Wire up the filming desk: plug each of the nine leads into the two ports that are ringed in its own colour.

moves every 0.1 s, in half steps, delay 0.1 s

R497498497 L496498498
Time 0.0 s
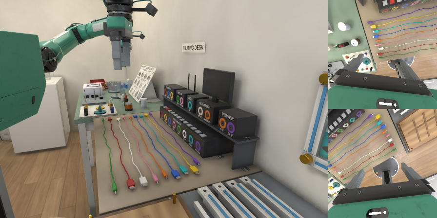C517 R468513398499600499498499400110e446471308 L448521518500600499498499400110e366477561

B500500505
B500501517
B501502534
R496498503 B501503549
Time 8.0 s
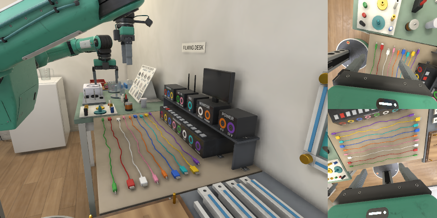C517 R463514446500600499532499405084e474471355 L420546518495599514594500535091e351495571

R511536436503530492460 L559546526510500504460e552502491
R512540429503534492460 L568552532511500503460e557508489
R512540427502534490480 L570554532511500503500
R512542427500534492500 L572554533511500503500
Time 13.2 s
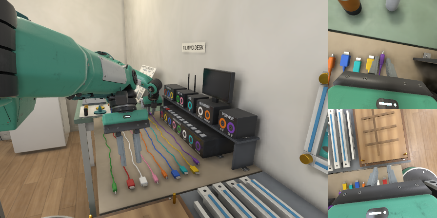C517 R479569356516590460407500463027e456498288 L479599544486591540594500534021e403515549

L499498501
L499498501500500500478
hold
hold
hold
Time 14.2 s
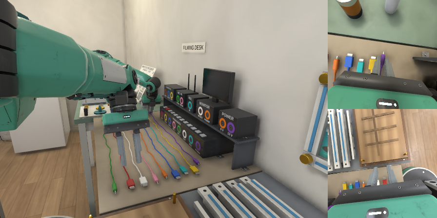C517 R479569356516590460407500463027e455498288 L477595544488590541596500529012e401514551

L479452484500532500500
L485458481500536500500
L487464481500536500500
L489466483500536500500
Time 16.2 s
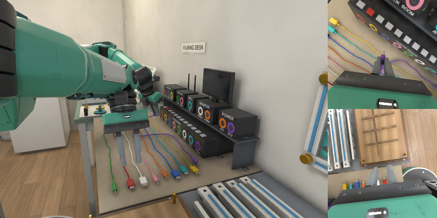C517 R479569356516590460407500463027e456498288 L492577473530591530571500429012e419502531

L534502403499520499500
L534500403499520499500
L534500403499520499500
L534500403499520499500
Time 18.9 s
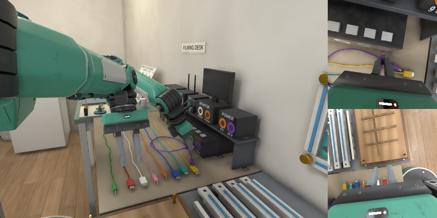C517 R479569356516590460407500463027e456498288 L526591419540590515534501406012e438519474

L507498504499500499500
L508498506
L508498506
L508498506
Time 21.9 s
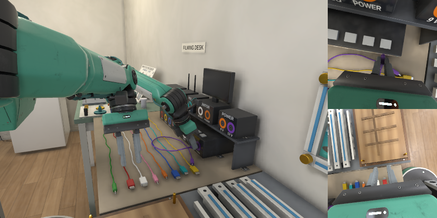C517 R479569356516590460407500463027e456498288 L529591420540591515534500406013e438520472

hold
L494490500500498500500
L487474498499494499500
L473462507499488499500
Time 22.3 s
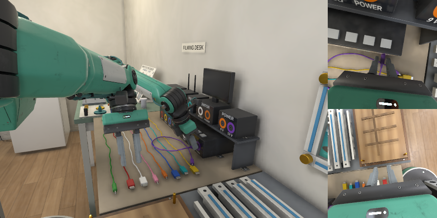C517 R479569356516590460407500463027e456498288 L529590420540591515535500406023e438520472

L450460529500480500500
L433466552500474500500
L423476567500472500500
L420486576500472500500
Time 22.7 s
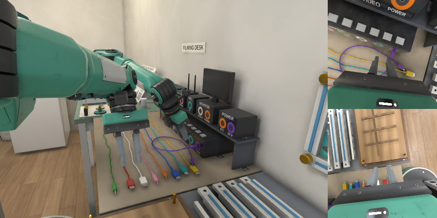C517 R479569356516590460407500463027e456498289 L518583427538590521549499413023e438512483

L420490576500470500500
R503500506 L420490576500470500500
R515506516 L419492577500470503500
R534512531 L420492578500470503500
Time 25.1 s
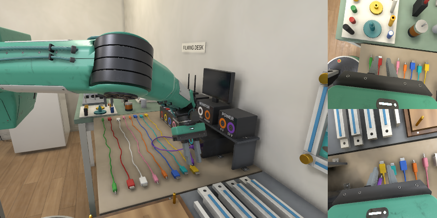C517 R525593394516591461407500463027e481507336 L417579524487590541595499531023e366504569

L486498511
L496498501
hold
L499498499
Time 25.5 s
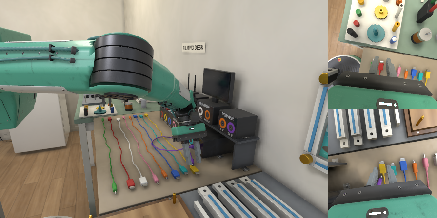C517 R525593394516591461407500463027e481507336 L415579527486590540594499535023e360505570

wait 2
L500498497
L501498496
R499498496
hold
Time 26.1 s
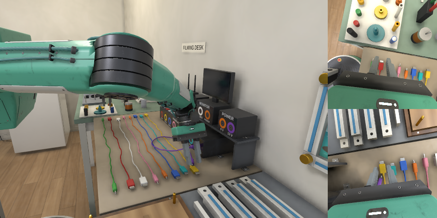C517 R525593394516591461407500463027e481507336 L415579526486590540594499535023e361505570

R499498499
R497500500500500500504
R499502501
R501504504500504500500
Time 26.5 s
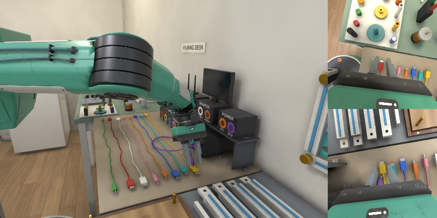C517 R525593394516591460407500463031e481507336 L415579526486590540594499535023e361505570

R501506504
R500508503
R500508500
R499510499
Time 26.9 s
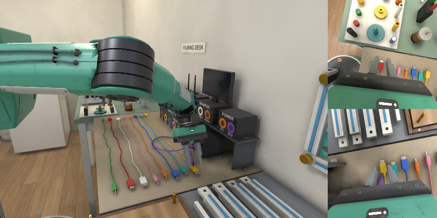C517 R525595395515590460406500465031e481508338 L415579526486590540594499535023e361505570

R497510497
R497510497
R499510499
R499510499
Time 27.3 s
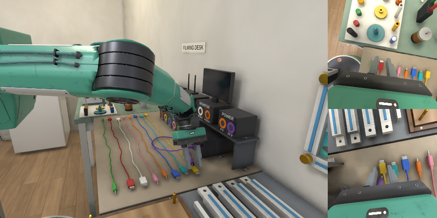C517 R525597394515590460406500465031e481509338 L415579526486590540594499535023e361505570

R499510499
R499508499
R499508499
R499510499
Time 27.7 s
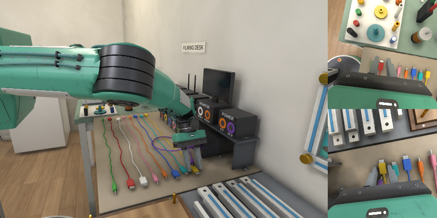C517 R525599394515590460406500465031e481511339 L415579526486590540594499535023e361505570

R499498499
hold
hold
hold
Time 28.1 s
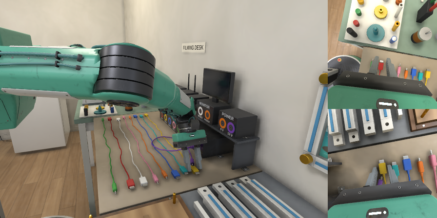C517 R525599394515590460406500465031e481511339 L415579526486590540594499535023e361505570

hold
hold
R499498499500500500469
hold
hold
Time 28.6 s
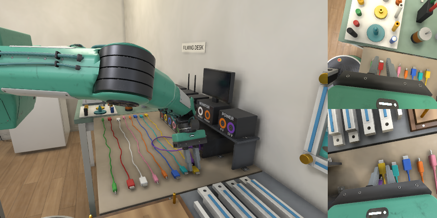C517 R525599394515590460406500465020e481511339 L415579526486590540594499535023e361505570

hold
R499494499
R499478499501492499500
R499462499501484499500
R496452501500476500500
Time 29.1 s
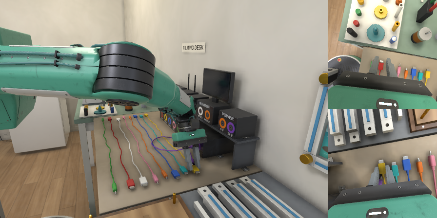C517 R525597394516591461407500462020e481510338 L415579526486590540594499535023e361505570

R491450506500468500500
R491454508500464500500
R490460510500464500500
R489464508500464500500
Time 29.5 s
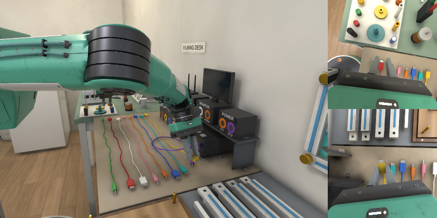C517 R524587396525591466418501443020e480503333 L415579526486590540594499535023e361505570

R487464510500464500500
R484466518500464500500
R483468528500462500500
R477474545500462500500
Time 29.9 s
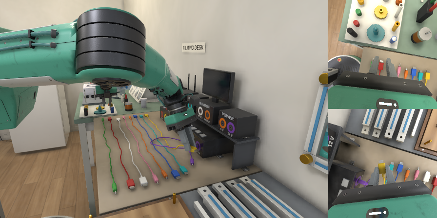C517 R522580399533591474437501422020e478499328 L415579526486590540594499535023e361505570

R470480563500464500500e507486533
R464488583500466500500e512490555
R459496596500470500500e513494565
R455500600500472500500
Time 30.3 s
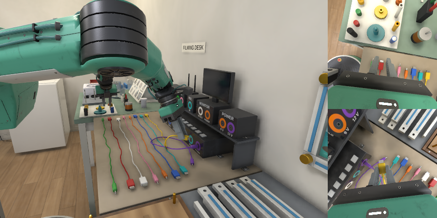C517 R516576412539591484461500408020e479496334 L415579526486590540594499535023e361505570

R455502600500474500500
R457502599500474500500
R459502599501474499500
R459502599501474499500
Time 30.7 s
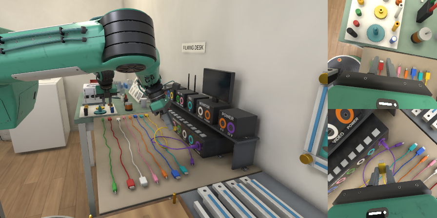C517 R506576434541591491480500402020e482496350 L415579526486590540594499535023e361505570

R457502599501474501500
R457502599501474501500
R458502597501476499500
R459500599501476499500
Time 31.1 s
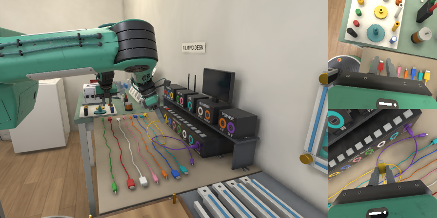C517 R497577456542591500500500400020e481498368 L415579527486590540594499535023e361505570

R459502599500474500500
R461506597500474500500
R466512597501476499500
R474522599503478500500
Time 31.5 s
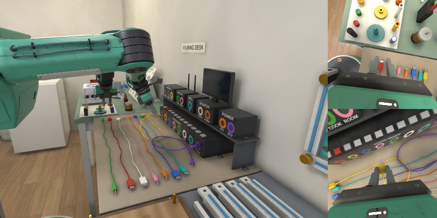C517 R489579478541591507519499402020e478501386 L415579527486590540594499535023e361505570

R485532593503480500500
R505540576501484499500
R521544555501490499500
R528536531500494500500
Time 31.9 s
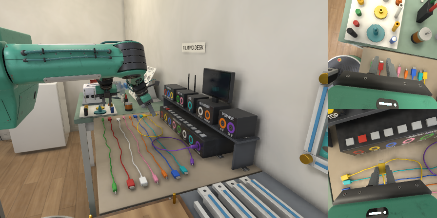C517 R486586499540591514533500406020e471508402 L415579527486590540594499535023e361505570

R527524513
R516512502
R504502499
hold
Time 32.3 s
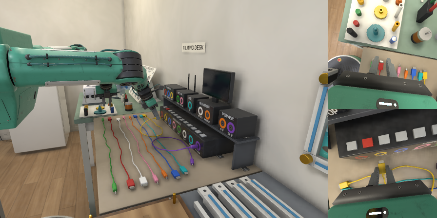C517 R491592504539591515535500406020e469513406 L415579527486590540594499535023e361505570

R500496497
hold
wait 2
R500498494
hold
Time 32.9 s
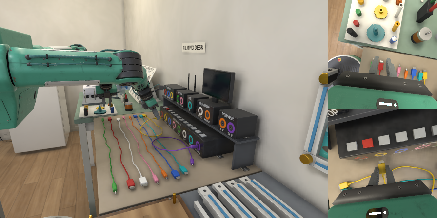C517 R491592504539591515535500406020e469513406 L415579527486590540594499535023e361505570

R500496497
hold
hold
hold
R500500497501500499500
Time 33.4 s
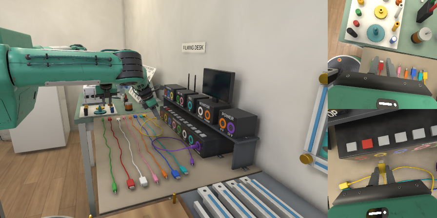C517 R491591504539591515535500406020e469513406 L415579527486590540594499535023e361505570

R503502497
R506500497
R508498500
R510498502
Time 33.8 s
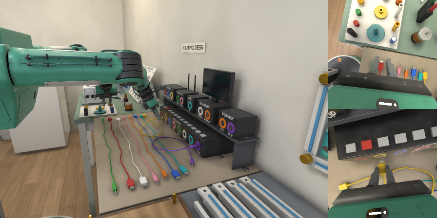C517 R492592504540590515535500406020e469513406 L415579527486590540594499535023e361505570

R508498503
R507498501
R508498500
R510498502
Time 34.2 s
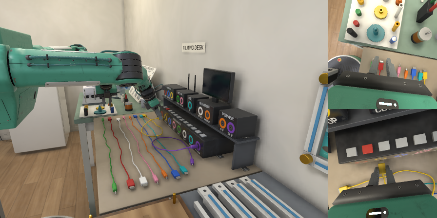C517 R495592505540591515535500406020e468514407 L415579527486590540594499535023e361505570

R510498502
R511498503
R513498502
R516500502
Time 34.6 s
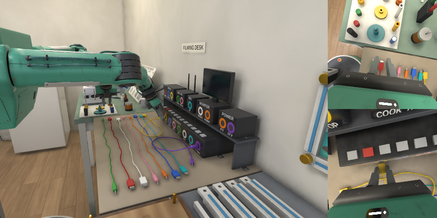C517 R496592506539591515535500406020e468515408 L415579526486590540594499535023e361505570

R518500504
R520500503
R518500504
R524500504
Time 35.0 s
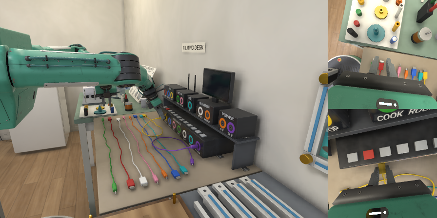C517 R497592506539591515536500407020e467515409 L415579526486590540594499535023e361505570

R528500506
R534500509
R503502500501500499500
R503500500503500497500
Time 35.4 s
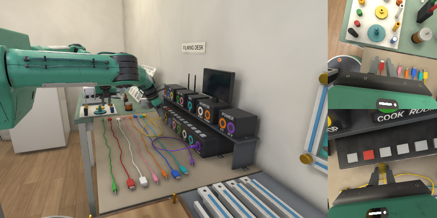C517 R497592506538592514535499407020e466516410 L414578526486590540594499535023e361505570

hold
hold
hold
hold
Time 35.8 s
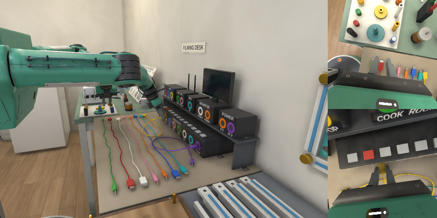C517 R497592506538591514535500406020e467515409 L415579526486590540594499535023e361505570

R504500499504500496500
hold
R501498499
hold
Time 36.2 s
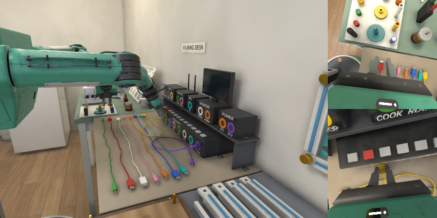C517 R497592506540591515535500406020e468515408 L415579527486590540594499535023e361505570

R501498499
hold
R499498499500500500500
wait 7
R499498499500500500510
R499498499500500500508
hold
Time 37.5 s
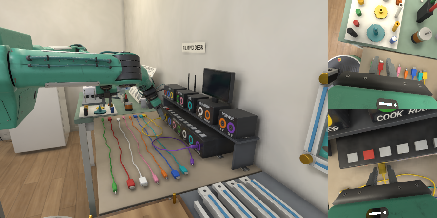C517 R497592506539591515535500406028e467515408 L415579527486590540594499535023e361505570

R494486494501502499500
R489470489501508499500
R489460469500516500500
R492460441500524500500
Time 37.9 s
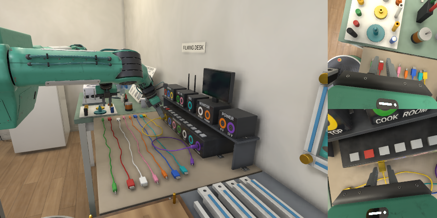C517 R496588505541590514531500405028e468513408 L415579527486590540594499535023e361505570

R499468417500532500500
R508478400500536500500
R511486394499536501500
R512488393499536501500
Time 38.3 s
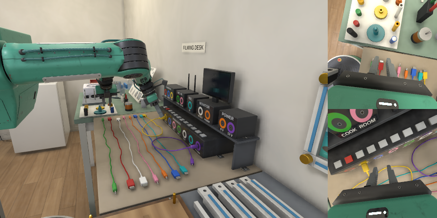C517 R497582486543590504508500400028e474506396 L415579526486590540594499535023e361505570

R512488393500536500500
R512490393500536500500
R512492393499536501500
R512494393499536501500
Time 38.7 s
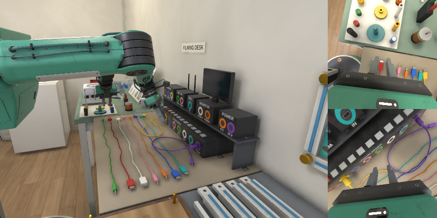C517 R500580461542590491478500402028e480501377 L415579527486590540594499535023e361505570

R512498393500536500500
R512500393500538500500
R512504393499538501500
R511506394499536501500
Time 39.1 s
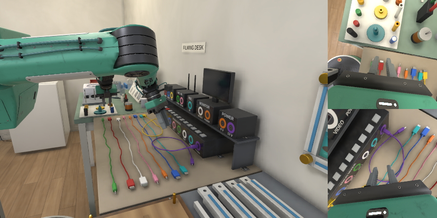C517 R503580441538590481455500411028e482500364 L415579526486590540594499535023e361505570

R511508394500534500500
R511510394500536500500
R511514394500536500500
R512516395499536501500e492506435
